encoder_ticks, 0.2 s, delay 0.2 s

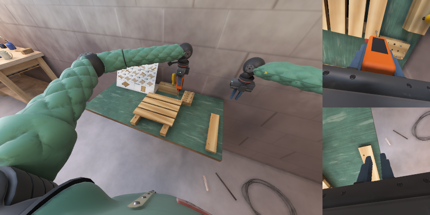R joints 94 59 -99 106 -90 84 -121, 755 -356 188, 0 0 -100, -21 -98 0, 19. L joints 88 26 -87 92 87 -92 144, 819 2 220, 0 1 -100, 98 -21 0, 42. Torso joints 685. Base. Head 11 45. Camera 140 11 646, 69 13 -72, 18 -98 0
3121,2721,922,3254,1025,3007,671,19,3047,2340,1058,3093,3043,999,3682,42,685,0,0,2048,2168,2563

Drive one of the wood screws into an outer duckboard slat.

3122,2721,922,3253,1027,3009,671,19,3037,2342,1053,3094,3033,1012,3679,32,684,0,0,2048,2167,2563
